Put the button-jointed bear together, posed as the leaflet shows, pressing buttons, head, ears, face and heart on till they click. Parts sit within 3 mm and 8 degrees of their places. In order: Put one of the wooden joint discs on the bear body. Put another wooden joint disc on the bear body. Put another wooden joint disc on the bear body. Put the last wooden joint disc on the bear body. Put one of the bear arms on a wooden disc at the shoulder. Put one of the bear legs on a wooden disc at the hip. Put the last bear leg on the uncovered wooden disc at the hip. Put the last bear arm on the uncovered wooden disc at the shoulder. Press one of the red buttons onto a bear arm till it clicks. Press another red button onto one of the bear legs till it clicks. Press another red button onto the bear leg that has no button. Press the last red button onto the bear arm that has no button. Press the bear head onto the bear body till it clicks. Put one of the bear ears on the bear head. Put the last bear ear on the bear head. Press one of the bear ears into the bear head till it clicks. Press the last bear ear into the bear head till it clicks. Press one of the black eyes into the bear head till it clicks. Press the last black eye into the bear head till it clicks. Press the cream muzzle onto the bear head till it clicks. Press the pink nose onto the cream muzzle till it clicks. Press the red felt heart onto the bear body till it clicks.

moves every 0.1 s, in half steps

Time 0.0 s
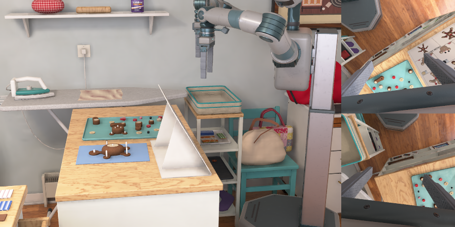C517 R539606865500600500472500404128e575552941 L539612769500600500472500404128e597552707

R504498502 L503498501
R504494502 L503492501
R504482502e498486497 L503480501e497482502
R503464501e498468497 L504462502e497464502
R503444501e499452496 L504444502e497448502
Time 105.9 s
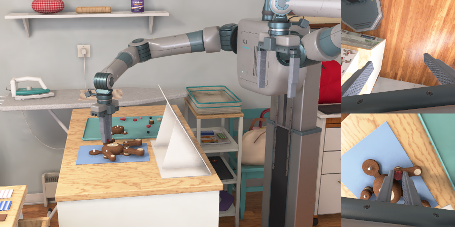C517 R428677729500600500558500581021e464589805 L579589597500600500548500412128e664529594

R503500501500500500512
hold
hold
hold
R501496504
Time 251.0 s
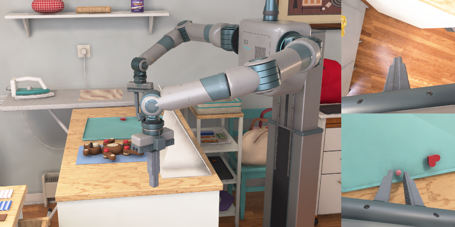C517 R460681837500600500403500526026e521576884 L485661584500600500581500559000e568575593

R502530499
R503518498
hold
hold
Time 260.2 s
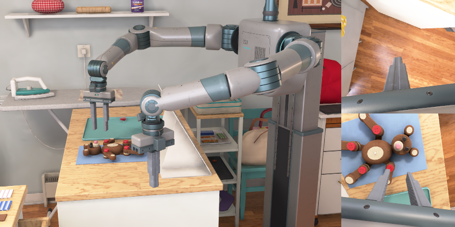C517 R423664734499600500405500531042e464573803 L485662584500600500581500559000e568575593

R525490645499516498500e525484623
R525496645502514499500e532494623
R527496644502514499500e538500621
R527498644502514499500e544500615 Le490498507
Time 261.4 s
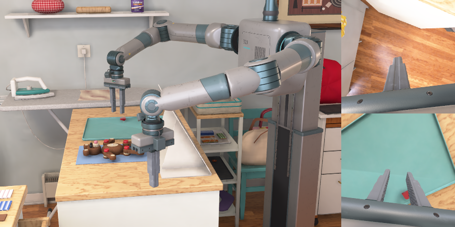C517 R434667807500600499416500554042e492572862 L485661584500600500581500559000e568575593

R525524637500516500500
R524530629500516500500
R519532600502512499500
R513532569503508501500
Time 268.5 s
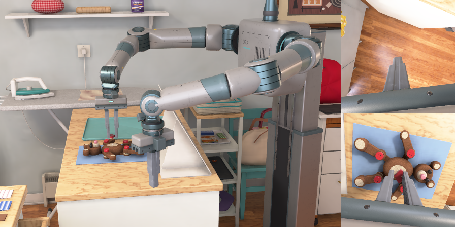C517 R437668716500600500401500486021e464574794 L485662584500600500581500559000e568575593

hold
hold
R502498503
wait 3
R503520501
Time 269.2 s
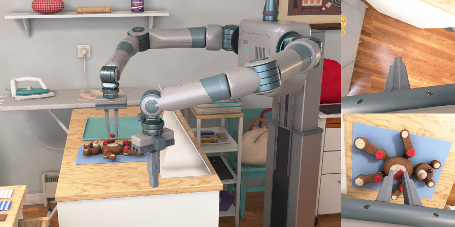C517 R437668717500600500401500486021e464574794 L485662584500600500581500559000e568575593

R503540501
R503544501
R501532502
R500522500
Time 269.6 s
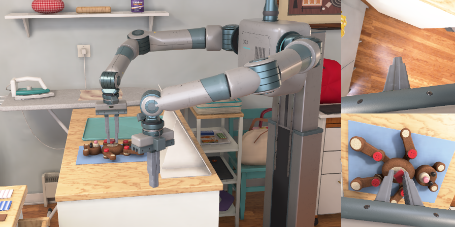C517 R437674716500600500401500486024e464577793 L485662584500600500581500559000e568575593

R503520501
R503520501500500500497
R504522502
R502524503
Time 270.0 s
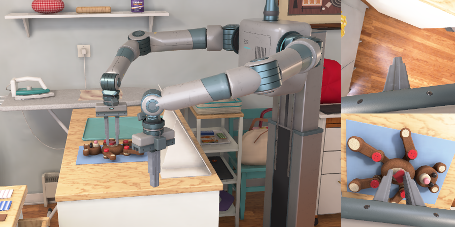C517 R437676716499600500401499486028e464579792 L485661584500600500581500559000e568575593

R504520502500500500497
R504510502
R504498502502500499507e500496493
R504494502e500492493
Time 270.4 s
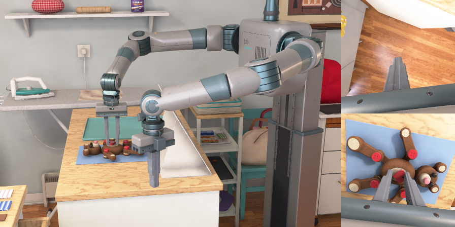C517 R436676716499600500401499486029e464579792 L485662584500600500581500559000e568575593

R504490502
R503488501
hold
hold
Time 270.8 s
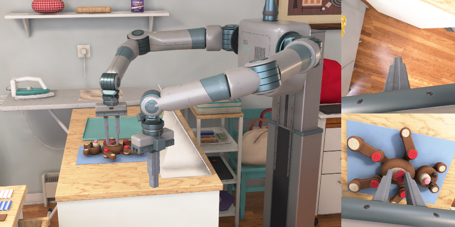C517 R437675716500600500401500486029e464577792 L485662584500600500581500559000e568575593

hold
hold
R501500502
R502504503
hold
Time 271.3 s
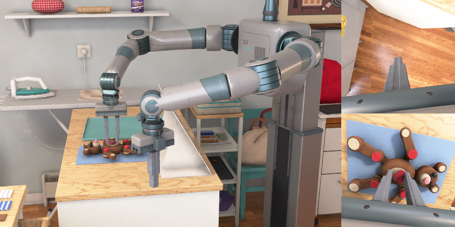C517 R437675716500600500401500486030e464577792 L485662584500600500581500559000e568575593

hold
R503498501
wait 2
R503498501500498500516 L503498501500500500540
L503498501500500500540
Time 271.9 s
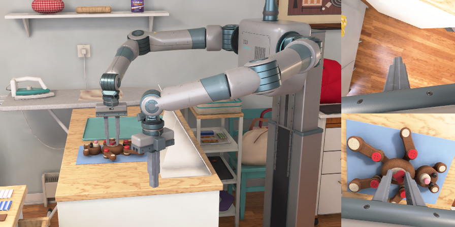C517 R437676717500600500401500486031e464577792 L485662584500600500581500559000e568575593

L502498503500500500540
R501498502 L502498503500500500517
hold
hold
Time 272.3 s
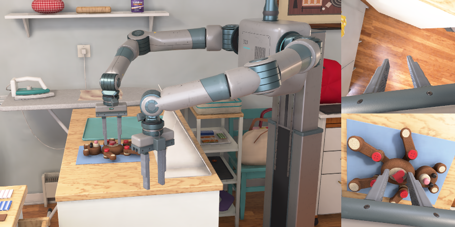C517 R437676716500600500401500485046e464578792 L485662584500600500581500559045e568575593

R501486502
R502464503
R503438501
R503416498
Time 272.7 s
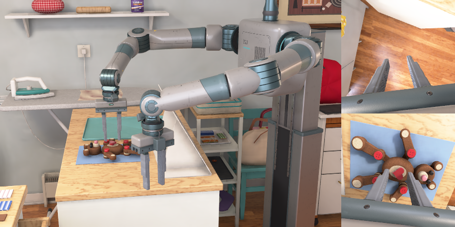C517 R437669716500600500401500485046e464575793 L485662584500600500581500559045e568575593

R504400492
R503392491
R505400489
R504418492
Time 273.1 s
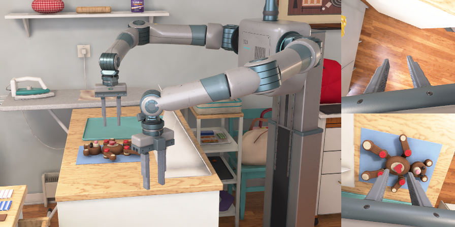C517 R437652715500600500401500485046e464567794 L485662584500600500581500559045e568575593

R504446495
hold
hold
R501496502
hold
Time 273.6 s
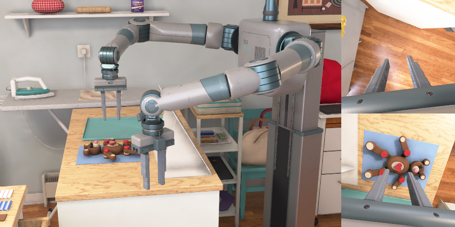C517 R437648714500600500401500485046e464563794 L485662584500600500581500559045e568575593

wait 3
L503496501
L504496499
hold
hold
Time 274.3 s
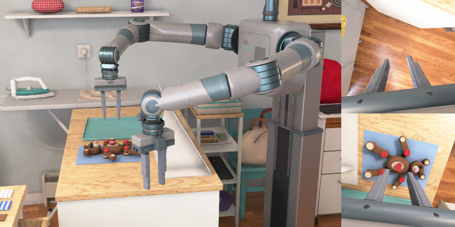C517 R437648714500600500401500485046e464563794 L485661584500600500581500559045e568575593

hold
hold
hold
hold
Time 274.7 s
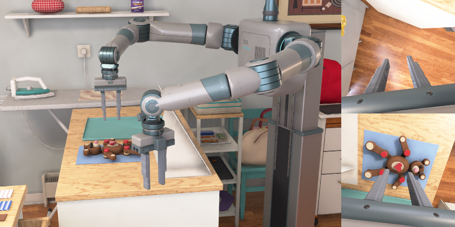C517 R437648714500600500401500485046e464563794 L485661584500600500581500559045e568575593

hold
hold
hold
hold
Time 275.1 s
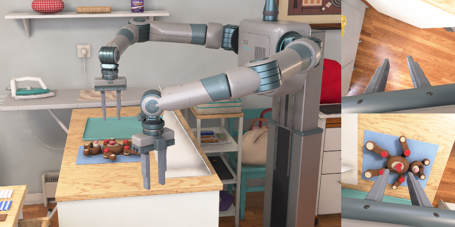C517 R437648714500600500401500485046e464563794 L485661584500600500581500559045e568575593

done
